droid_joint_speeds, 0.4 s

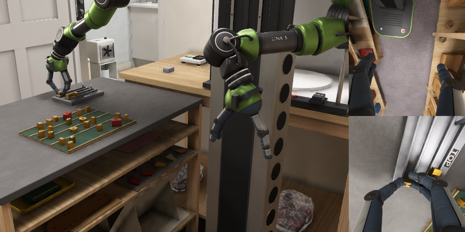R joints 89 31 33 30 -36 132, 125 -784 46, -1 7 -100, -50 87 7, 11, tips 0 -15 145, 12 12 145, -12 15 146. L joints -35 -32 118 -34 -109 -60, 224 189 139, 0 0 -100, 0 100 0, 126, tips 0 75 145, 12 -74 147, -12 -74 147. Torso joints 838. Base. Camera 955 642 533, -69 -63 -36, -68 74 0

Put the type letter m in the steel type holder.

[0.00, 0.00, 0.00, 0.00, 0.00, 0.00, 0.87, 0.000, -0.016, 0.003, 0.000, 0.010, 0.000, 0.000, 0.020, 0.004, 0.00, 0.00, 0.00, 0.00, 0.00, 0.00, 0.00, 0.000, 0.000, 0.000, 0.000, 0.000, 0.000, 0.000, 0.000, 0.000, 0.000, 0.000, 0.000, 0.000]
